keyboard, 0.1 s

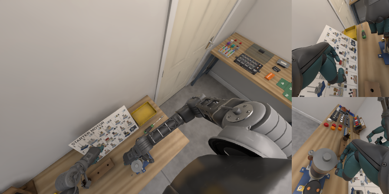R -86 829 -50, 4 100 -6, -88 0 -48, 4, tips 19 34 105, 19 60 108, 6 44 70, -10 41 62. L -287 794 -23, 0 100 0, -36 0 -93, 13, tips 17 -27 106, 18 -67 108, 6 -44 74, -10 -40 66. Base. Camera 1026, 0 90 43, 100 0 0

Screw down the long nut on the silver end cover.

R> x1 thumb -3 1 0 index 4 -2 0
